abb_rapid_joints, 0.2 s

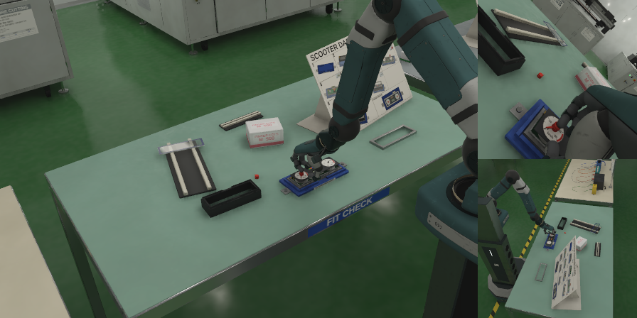R joints 88 40 126 -24 0, 90 -482 37, 0 -1 -100, 3 -100 1, 12, tips 18 27 106, 18 65 105, 6 43 74. Torso joints 662. Base. Camera 858 376 871, -45 -70 -56, -82 57 -7
MoveAbsJ [88.2,40.4,126.2,-24.4,0.1], vmax, fine, tool0;
g_MoveTo 11.7;
Set_thumb [17.7,27.4,106.0];
Set_index [17.9,64.9,104.8];
Set_middle [6.3,43.3,74.5];
Set_torso [661.9];
Set_base [0.0,0.0,0.0];

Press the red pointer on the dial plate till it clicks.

MoveAbsJ [88.3,41.3,125.8,-24.0,-0.1], vmax, fine, tool0;
g_MoveTo 13.4;
Set_thumb [17.6,27.4,106.0];
Set_index [15.9,68.9,110.8];
Set_middle [6.3,43.3,74.7];
